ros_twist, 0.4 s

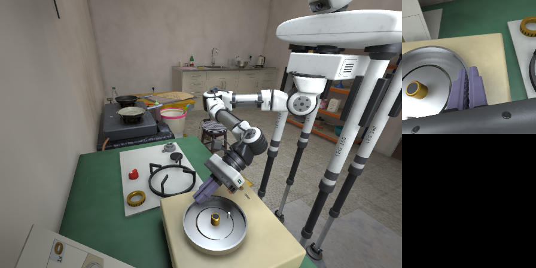R 758 118 98, 81 4 -59, 6 -100 1, 4. Base. Camera 937 440 471, -43 -79 -44, -88 47 3

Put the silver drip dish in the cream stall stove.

twist: {linear: {x: 0.000, y: 0.000, z: -0.005}, angular: {x: -0.02, y: 0.00, z: 0.00}}
gripper: {position: 0.000}
cmd_vel: {linear: {x: 0.000, y: 0.000}, angular: {z: 0.000}}
